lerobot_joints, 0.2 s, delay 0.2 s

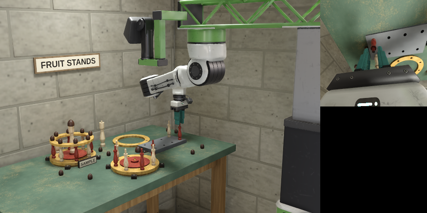R joints 5 73 84 63 -72 -88 -67, 782 -380 123, 0 0 -100, 0 100 0, 25. Torso joints 526. Base. Camera -462 1088 625, 67 -71 -21, -73 -69 -1
{"j1.pos": 4.6, "j2.pos": 73.0, "j3.pos": 84.0, "j4.pos": 63.1, "j5.pos": -72.3, "j6.pos": -87.5, "j7.pos": -67.1, "grip.pos": 27, "t1.pos": 526.3, "forward.pos": 0.0, "left.pos": 0.0, "turn_left.pos": 0.0}

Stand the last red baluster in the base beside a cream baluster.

{"j1.pos": 5.0, "j2.pos": 71.8, "j3.pos": 84.2, "j4.pos": 61.8, "j5.pos": -71.4, "j6.pos": -86.5, "j7.pos": -66.3, "grip.pos": 0, "t1.pos": 526.3, "forward.pos": 0.0, "left.pos": 0.0, "turn_left.pos": 0.0}
